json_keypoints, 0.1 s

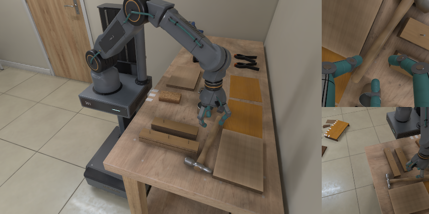R 231 591 979, 3 12 -99, -11 -99 -12, 55, tips 0 -35 146, 30 18 147, -31 18 147. Camera 823 595 1502, -73 -26 -63, -34 94 0
{"arm": {"points": [228.1, 576.5, 1098.6, 235.4, 628.0, 984.1, 227.4, 554.0, 974.9], "thumb": [0.0, -35.4, 146.1], "index": [30.4, 18.0, 147.1], "middle": [-30.9, 18.0, 147.0]}}

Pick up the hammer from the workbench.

{"arm": {"points": [226.0, 583.3, 1072.7, 233.2, 632.8, 957.4, 221.8, 559.0, 949.4], "thumb": [0.0, -35.5, 146.1], "index": [30.5, 18.1, 147.1], "middle": [-30.9, 18.2, 147.0]}}
